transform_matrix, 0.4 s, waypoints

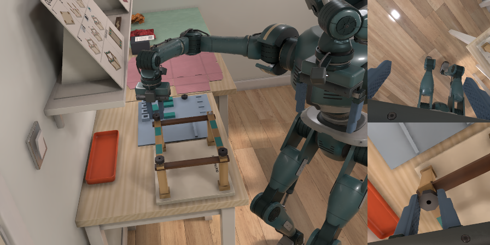R 489 -382 165, 0 0 -100, -64 77 0, 27. L 450 214 398, 0 0 -100, 0 -100 0, 110. Base. Camera 1086 547 840, -51 -66 -55, -76 65 -8
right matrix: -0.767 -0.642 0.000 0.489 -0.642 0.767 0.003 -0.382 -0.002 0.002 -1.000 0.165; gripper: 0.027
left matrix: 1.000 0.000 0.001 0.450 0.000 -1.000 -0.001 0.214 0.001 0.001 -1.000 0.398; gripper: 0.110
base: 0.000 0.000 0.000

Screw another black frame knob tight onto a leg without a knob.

right gripper: 0.042
